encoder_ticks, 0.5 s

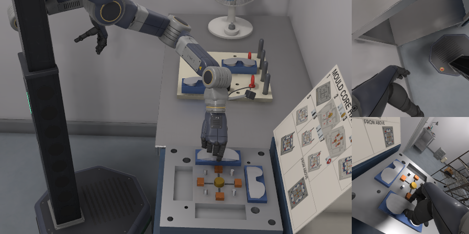R joints -6 57 93 89 -76 -58 37, 311 -566 81, 2 4 -100, -43 -90 -4, 7, tips 15 32 124, 15 63 125, 6 45 63, -10 42 56, -22 42 51. L joints -11 -41 13 135 -1 -100 0, 117 257 63, -67 14 -73, -75 -9 66, 96, tips 15 12 123, 21 -106 124, 4 -106 125, -13 -107 122, -28 -104 102. Torso joints 690. Base. Camera -243 -1524 1087, 31 72 -62, 92 -39 1
1977,2692,3102,3064,1181,1387,2466,7,15,32,124,15,63,125,6,45,63,-10,42,56,-22,42,51,1924,1581,2196,3587,2038,912,2043,96,15,12,123,21,-106,124,4,-106,125,-13,-107,122,-28,-104,102,690,0,0,2048

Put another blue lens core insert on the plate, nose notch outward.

1978,2690,3105,3060,1183,1389,2468,0,18,62,110,21,33,110,6,45,63,-11,43,56,-21,41,52,1925,1580,2198,3588,2039,912,2042,96,15,12,123,21,-106,124,4,-106,125,-13,-107,122,-28,-104,102,690,0,0,2048
